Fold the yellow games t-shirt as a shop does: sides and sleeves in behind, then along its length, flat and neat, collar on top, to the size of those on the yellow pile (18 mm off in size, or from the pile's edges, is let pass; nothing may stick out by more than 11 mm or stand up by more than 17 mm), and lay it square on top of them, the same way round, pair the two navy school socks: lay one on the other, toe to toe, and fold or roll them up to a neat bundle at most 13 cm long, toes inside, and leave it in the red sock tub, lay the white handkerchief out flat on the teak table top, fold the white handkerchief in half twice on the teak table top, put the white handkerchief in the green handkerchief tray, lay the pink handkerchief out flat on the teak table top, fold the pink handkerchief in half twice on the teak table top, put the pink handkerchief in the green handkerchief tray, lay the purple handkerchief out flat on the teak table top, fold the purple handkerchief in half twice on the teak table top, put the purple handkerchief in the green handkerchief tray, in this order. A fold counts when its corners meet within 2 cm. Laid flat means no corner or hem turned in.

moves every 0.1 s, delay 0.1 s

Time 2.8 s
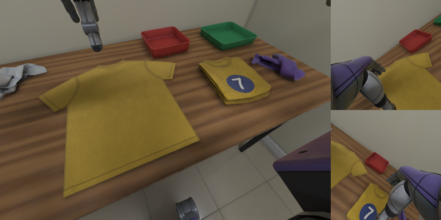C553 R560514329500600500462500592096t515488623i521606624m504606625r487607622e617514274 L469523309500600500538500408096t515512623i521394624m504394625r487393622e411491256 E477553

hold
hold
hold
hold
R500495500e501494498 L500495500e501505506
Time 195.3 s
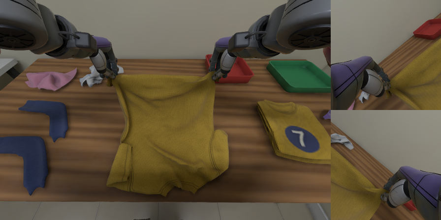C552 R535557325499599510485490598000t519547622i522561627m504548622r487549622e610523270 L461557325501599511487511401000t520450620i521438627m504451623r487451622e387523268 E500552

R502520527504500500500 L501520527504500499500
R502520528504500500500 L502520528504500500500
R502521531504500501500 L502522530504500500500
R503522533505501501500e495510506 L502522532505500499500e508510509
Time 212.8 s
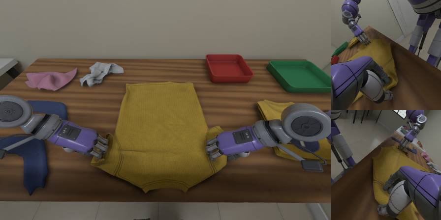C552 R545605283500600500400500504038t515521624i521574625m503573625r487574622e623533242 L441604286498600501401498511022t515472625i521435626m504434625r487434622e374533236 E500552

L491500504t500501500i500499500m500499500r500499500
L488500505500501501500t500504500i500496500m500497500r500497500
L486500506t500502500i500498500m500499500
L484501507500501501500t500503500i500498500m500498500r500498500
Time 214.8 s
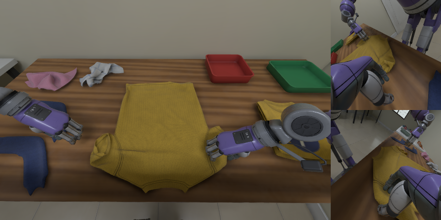C552 R545605284500600500400500504038t515521624i521573625m504573625r487574622e623533242 L420594295491600502402491517033t515477625i521429626m504429625r487428622e374531235 E500552

hold
R500497500m500499500 L501498505
R500493500t500502500i500498500m500498500r500498500 L501496509500499499500
R500490501t500509498i500495499m500497499r500494500 L501495512500498499500
R499489501t501518496i500491498m500495499 L502494513500498499500
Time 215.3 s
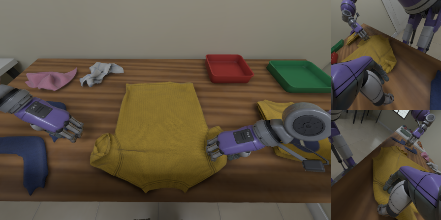C552 R545604283500600500400500504037t515521624i521573625m504573625r487573622e623532242 L420594296491600501402491517033t515477625i521429626m504429625r487428622e374531237 E500552

R499489501t500500501i500499500m500499500r500499500 L502494514500498499500
R499489501500500499500t500502500i500499500m500498500r500497500 L502494515500497499500
R498489500t499493502i500502501m500499501r500501500 L503494516
R497488500t500503499i500499500m500499500r500499500 L503493517500497500500
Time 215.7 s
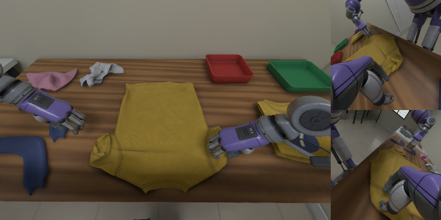C552 R544599284500600500400500504025t515529624i521568625m504569625r487569622e623531241 L421591302493600501401493513033t515477625i521429626m504429625r487428622e375532241 E500552

R497489501500501500500t500497501i500500501m500499500 L504493519500497499500
R496490501t500503500i500499500m500499500 L504494519501497499500
R492490502500501500500t501510498i500495499m500497499 L505494520500497499500
R486489503500502500500t500498500i500499500m500499500 L506494522500496499500
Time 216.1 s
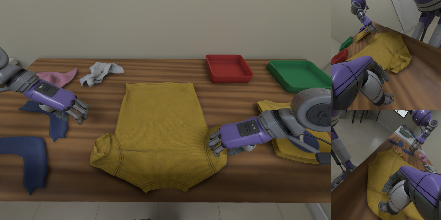C552 R543595284501600500400501505025t515528624i521568625m504568625r487568622e623531241 L422588310494600501401494509033t515477625i521429626m504429625r487428622e377533247 E500552

R480489505500503500500i500501501 L506495523500496499500
R474490506m500501501 L506495522501497499500
R468490507500502500500i500501500 L507495523501497499500
R463490508500503500500e484494539 L508495524500496499500e509499519
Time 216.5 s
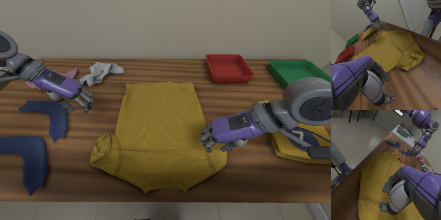C552 R535590286501600500400501508025t515527624i521567626m504567625r487568622e621530249 L425586319496600500400496504033t515477625i521429626m504429625r487428622e380534255 E500552

R458490508500503501500 L509496524500495499500e510498520
R456491507501503501500 L510497523500496499500
R454492506501503500500 L510498523500496498500
R455494506500503500500 L510498524501496498500
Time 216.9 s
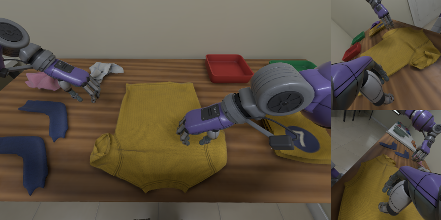C552 R518586289501600500401501512026t515526624i521567625m504567625r487568622e612528267 L429584330497600500400497498033t515477625i521429626m504429625r487428622e384534263 E500552

R456496505500503501500 L511499524501496499500
R458497502500504501500e462498533 L512499524500495499500
R459499499500508501500e461498530 L514500524500495499500
R460501497501512500500e460504527 L515501524501495500500
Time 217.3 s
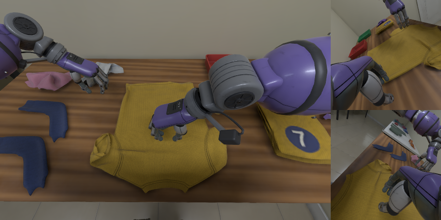C552 R498584291501600500401501517026t515526624i521567625m504567625r487568622e596527284 L434584340500600499400500491033t515477625i521429626m504429625r487428622e390536271 E500552

R458503496501515501500e455508526 L518503525501495500500
R457503495501516501500e450511523 L520504526501495500500
R456505494500516501500e446513520 L521507526500495500500
R457505494500515501500e447511516 L521506525500495500500
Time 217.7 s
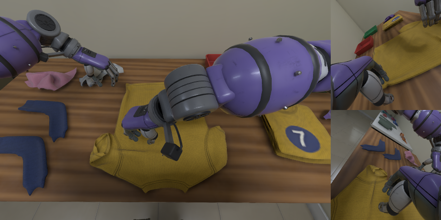C552 R481585289501600500407501536026t515526624i521567625m504567625r487568622e577529296 L441585351500600500401500484033t515477625i521429626m504429625r487428622e398536280 E500552

R460507494500514500500 L520508522500495500500
R463506494501514500500 L519507521501495500500
R467507495501514500500 L517508519501495501500
R472507496500514500500 L515508517501495501500
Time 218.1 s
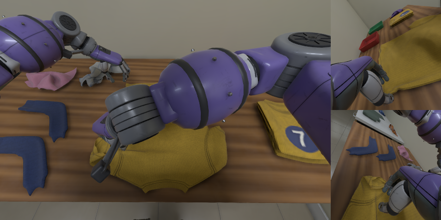C552 R463587287501600500417501555026t515526624i521567625m504567625r487568622e554534301 L450588361501600499403501477033t515477625i521429626m504429625r487428622e408537288 E500552

R478507497500513500500 L512508514501495500500
R483507497501512501500 L509508511501496500500
R488507498501510501500 L506508508500497500500
R492507499500507500500e487512496 L504508506
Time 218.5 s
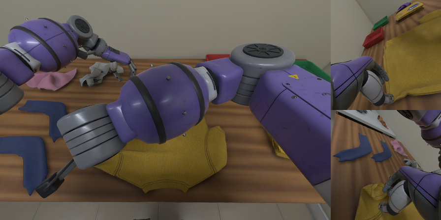C552 R453590285501600500429501571026t515526624i521567625m504567625r487568622e539538300 L455591367500600500405500470033t515477625i521429626m504429625r487428622e415539292 E500552

R495507500500505500500e491514496 L503508505
R495508500500505500500e493515496 L503508504
R496509500500504500500e494516495 L502508503
R497509500500503500500e496515495 L502507503
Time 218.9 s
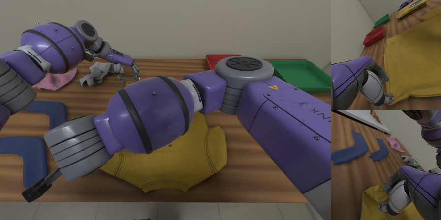C552 R450593285500600500436501577026t515526624i521567625m504567625r487568622e535544299 L457595369500600500405500469033t515477625i521429626m504429625r487428622e419540293 E500552

R498509500501503500500e497515496 L501508502
R499507500501503500500e497516495 L500508502
R499506500500503500500e498514495 L501507501
R499505500500502500500e499511496 L501505501
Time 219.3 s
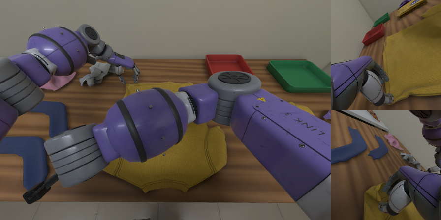C552 R449597285501600500440500580026t515526624i521567625m504567625r487568622e533551297 L457598370500600500405500469033t515477625i521429626m504429625r487428622e422542294 E500552

R500504500500501500500 L500503500
hold
hold
L500500500
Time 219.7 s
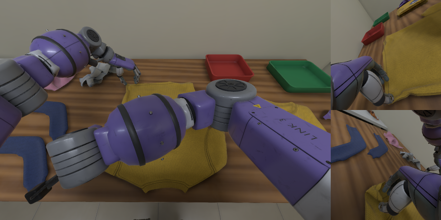C552 R449598285501600500442500581026t515526624i521567625m504567625r487568622e533554296 L457600370500600500405500469033t515477625i521429626m504429625r487428622e422543294 E500552

L500501500
R499503500e500506498 L500503500
R499505500e501510496 L501506501
R500506500e501512495 L501507501
R500506501e502512496 L502507501
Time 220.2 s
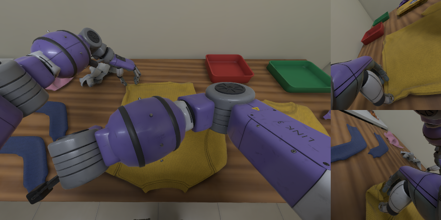C552 R449600285501600500441500581026t515526624i521567625m504567625r487568622e533556295 L457601370500600500405500469033t515477625i521429626m504429625r487428622e423543295 E500552

R500507501e501512495 L502508500
R500506501e501511495 L501507500
R500506501e501511495 L501507501
R500506500e501511495 L501507501
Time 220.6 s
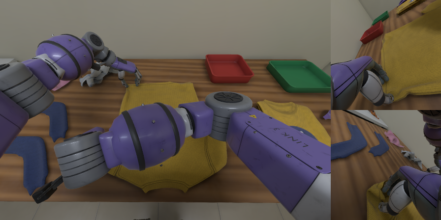C552 R449602286501600500442500581026t515526624i521567625m504567625r487568622e534561293 L458604371500600500405500469033t515477625i521429626m504429625r487428622e425545295 E500552

L501504501
R500501500t500502500i500498500m500498500r500498500 Lt500497500i500503500m500503500r500503500
Rt500506499i500497499m500498499r500494500 L501502500t501492499m500502500r500506500
Rt500501500i500499500m500498500r500497500 L502502501t502479494i500511497m500505498r500506500
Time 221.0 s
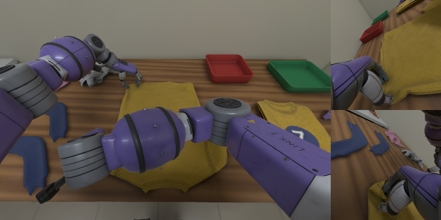C552 R449603286501600500442500581025t515527624i521567625m504567625r487567622e534564292 L458605371500600500405500469032t515477625i521430625m504430625r487429622e426545295 E500552

Rt500501500m500499500r500496500 L502502501t504466487i499519494m500510497r500505500
Rt501511497i500494499m500496499r500497500 L503502501t505462481i499523491m500512496r500504500
Rt500500501i500499500m500498500 L503501501t503474486i499517493m500510497r500503500
Rt500501501i500497500m500496500r500494500 L503500501t504475486i500519493m501508498r500504500
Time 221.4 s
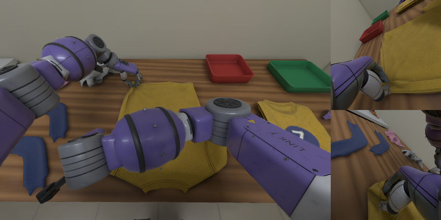C552 R449604286501600500442500581018t515531623i521564625m504564625r487562622e534564291 L459606371500600500405500469000t517455619i520441623m504439623r487436622e427545296 E500552

Rt499499502i500498501m500496501r500494500 L502500501t504475485i500520492m501507498r500504500
Rt500503500m500495500r500494500 L503501501t504474484i500522491m501508497r500504500
Rt500504500i500496500m500495500r500494499 L503501501t504473484i499523491m500509497r500504500
Rt500505500i500495500m500495500r500494500 L502501501
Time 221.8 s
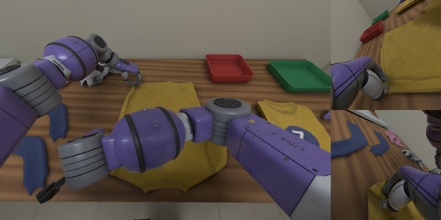C552 R449604286501600500442500581011t515533624i521561625m504559625r487555622e534564292 L461606372500600500405500469000t516454619i518439624m505442623r487441622e428545296 E500552

Ri500495500m500495500r500494500 Lt504472483i500524490m500509497r500503500
Rt500504500i500495500m500495500r501495500 Lt503474484i492520491m500509497r500503500
Rt500505500i500495500m500495500
Rt500505500i500495500m500495500 Lt507475484i498524489m502511495r500502500
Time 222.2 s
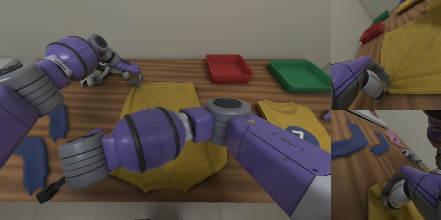C552 R449604286501600500442500581001t515538624i521555626m504553625r487548622e534564292 L461606372500600500405500469000t513449618i521443624m503442624r487444622e429545296 E500552

Rt500506500i500494499m500495500 Lm502512495
Rt500507499i500493498 Lt507474484r500501500
Rt500509497m500497498
Rt503526489i498484493m501492495 Li497524488m501513494r500501500
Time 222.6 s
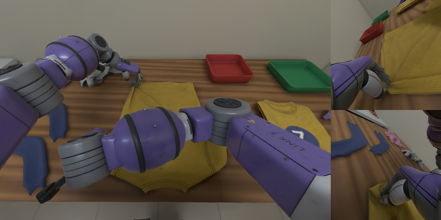C552 R449604286501600500442500581000t515540626i522552626m504549627r488547622e534564292 L461605372500600500405500469000t514449619i523443625m503442625r487447622e429545296 E500552

Rt505540477i496475487m501487492 L500502500t507473483
Rt507546471i496471484m501485491 Li497525488r500501500
hold
Lr500501500
Rt507541473i496472485 Lt507473482i498526487m503514494
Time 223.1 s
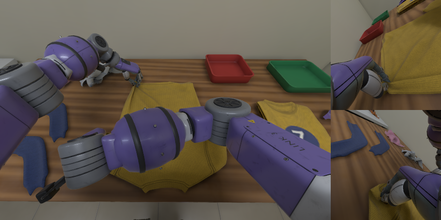C552 R449603286501600500441500581000t515545624i522551626m505549626r488547622e534564292 L461605372500600500405500469000t513449619i522443625m502442625r487448622e429545296 E500552

Rm501485491
hold
hold
hold
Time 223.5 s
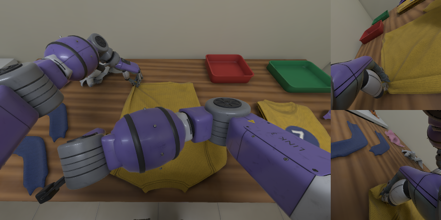C552 R449603286501600500442500581000t514545624i522551626m503549626r488547622e534564292 L461605372500600500405500469000t514449619i522443625m504442625r487448622e429545296 E500552

hold
hold
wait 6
R500495501500497501500 L500501499
R500489502500493502500 L500500499500499501500
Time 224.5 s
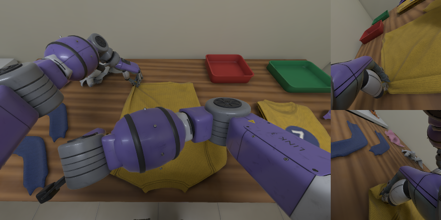C552 R449603286501600500441500581000t514546623i522551626m503549626r488547622e534564292 L461605372500600500405500469000t514449619i522443625m504442625r487448622e429545296 E500552

R501486502501491503500 L500499500
R501487501501491503500 L500499500
R501486502500490504500 L500498500
R502485502500489504500 L501497500499500501500
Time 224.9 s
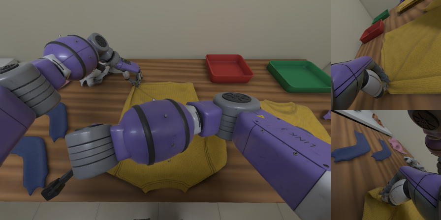C552 R449598286496600501431497573000t514546623i522551626m503549626r488547622e538561293 L461605372499600500405499468000t514449619i522443625m504442625r487448622e428545296 E500552

R503485502501488504500 L501496500
R504485501501488504500 L502496500500500501500
R504485501500488504500 L502496500500500501500
R505484502500487505500 L503495500500500502500
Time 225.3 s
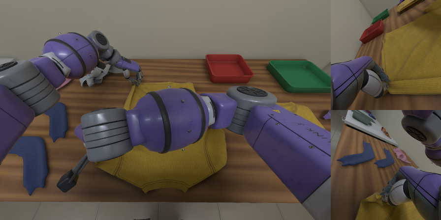C552 R450591287490600501420492559000t514546623i522551626m503549626r488547622e545558295 L462603372498600500405498468000t514449619i522443625m504442625r487448622e428544296 E500552

R508484502502486506500e524490503 L503495500
R512483502503486507500e529491501 L504495500499500502500
R518484501503486508500e536492498 L505495500
R524484502503485508500 L506495501499500501500
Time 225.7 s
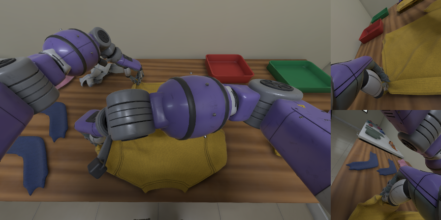C552 R454584288481598501411482541000t514546623i522550626m503549626r488547622e555555296 L463601372495600499405495468000t514449619i522443625m504442625r487448622e428543296 E500552

R529485502504485508500 L507496500500501502500
R532486502504485509500 L507496500500501502500
R534489502503484509500 L507496500499500502500
R533493502503485508500 L507497500499499502500
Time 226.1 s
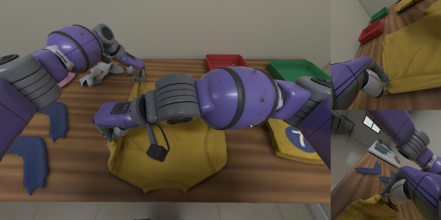C552 R466578288469595502407469520000t513546623i522550626m503549626r488547622e575550293 L466599372493600498405493469000t514449619i522443625m504442625r487448622e430541297 E500552

R533498503502490508500 L508498500499500502500
R532502502501495507500 L508499500
R533506501501497505500e535492475 L507499500500500502500
R533508501501498505500 L506499500500500502500
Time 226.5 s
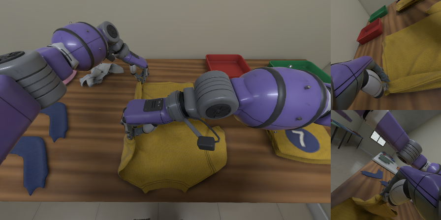C552 R479577289458591500409458506000t513547623i522550626m503549626r488547622e593547284 L469599372491599497406490469000t514449619i522443625m504442625r487448622e433540298 E500552

R532509501501498505500 L507500500499500502500
R532511501501497505500 L507501500
R530511501501497505500 L505501500500500502500
R527512501501497505500 L503501501500500502500
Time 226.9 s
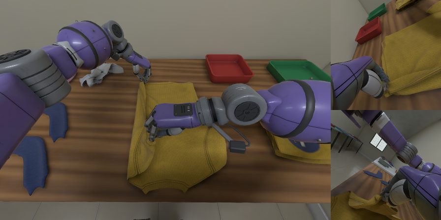C552 R493580290451587500413451503000t513547623i522550626m503549626r488547622e606545271 L471599372488599496406487469000t514449619i522443625m504442625r487448622e435540299 E500552

R524513501500498504500 L504501501
R522513501499500504500t508539474 L503502500499500501500
R519514500499501503500 L502502500
R518515500499502502500 L502501500500500502500
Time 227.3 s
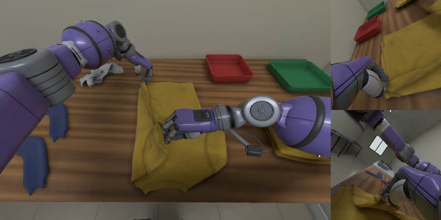C552 R503586290446584500416446502000t513547623i522550626m503549626r488547622e613549259 L473599372486599495406485469000t514449619i522443625m504442625r487448622e438539299 E500552

R516516500498502502500 L502501500
R514517500498502502500 L501501500500500501500
R513517500499502502500
R512517501499502502500 L500501500
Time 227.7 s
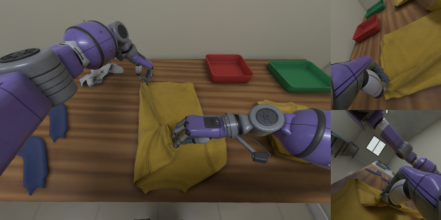C552 R509592290443582500418444506000t513547623i522550626m503549626r488547622e616552252 L473600372484599495407483469000t514449619i522443625m504442625r487448622e439539300 E500552

R510516500499502501500
R509515500499502501500
R505509500499501501500e501500497 L500500500499500501500
hold
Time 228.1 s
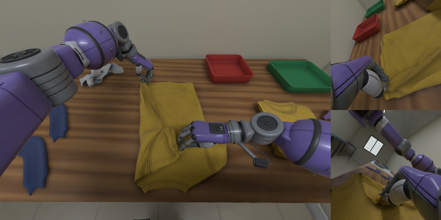C552 R514599290442581500419442509000t513547623i522550626m503549626r488547622e617554247 L473600372484599495407483469000t514449619i522443625m504442625r487448622e439540300 E500552

L500500500500500500500
hold
L500500500
hold
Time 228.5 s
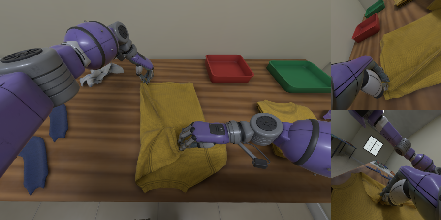C552 R514599290442581500419442509000t513547623i522550626m503549626r488547622e617554248 L473600372483598495407483469000t514449619i522443625m504442625r487448622e440539300 E500552

R499499500
R492492500
R485486500500500499500
R481483500500500498500
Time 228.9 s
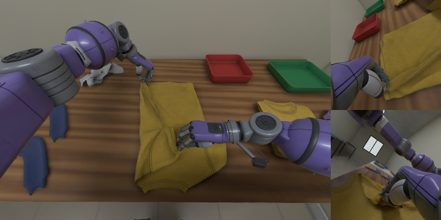C552 R511597290442581500419442509000t513547623i522550626m503549626r488547622e616554248 L473600372483598495407483469000t514449619i522443625m504442625r487448622e440539300 E500552

R480483500500500498500
R481484500500500498500
R483486500500500498500
R487490499500499498500
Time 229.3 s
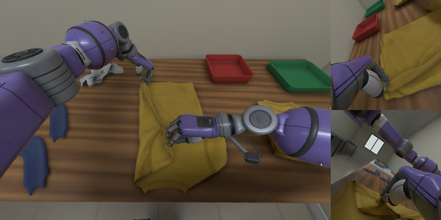C552 R503590290445583500417445508000t513547623i522550626m503549626r488547622e614552256 L473600372483598495407483469000t514449619i522443625m504442625r487448622e440539300 E500552

R492495500500500498500
R497499500500500498500
R501504500500500498500
R504510500
